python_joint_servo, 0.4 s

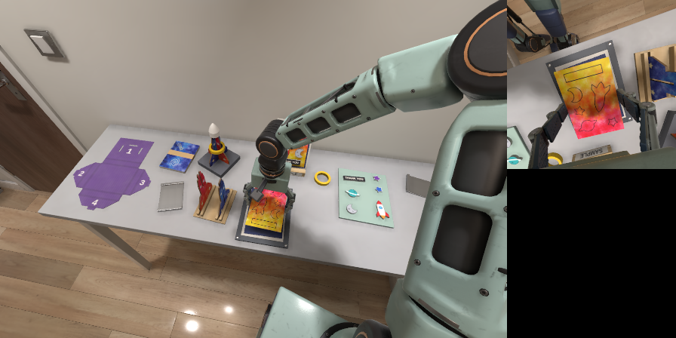R joints -3 44 50 120 -52 42 -106, 327 287 57, -1 0 -100, -23 97 1, 107. Torso joints 415. Base. Camera -13 168 694, 55 27 -79, 45 -89 0
arm.servo_j([-0.049, 0.763, 0.874, 2.097, -0.910, 0.725, -1.849])
arm.gripper.move(0.107)
torso.move(0.415)
base.move(0.000, 0.000, 0.000)

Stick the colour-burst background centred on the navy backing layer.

arm.servo_j([-0.086, 0.802, 0.836, 2.095, -0.973, 0.695, -1.858])
arm.gripper.move(0.099)
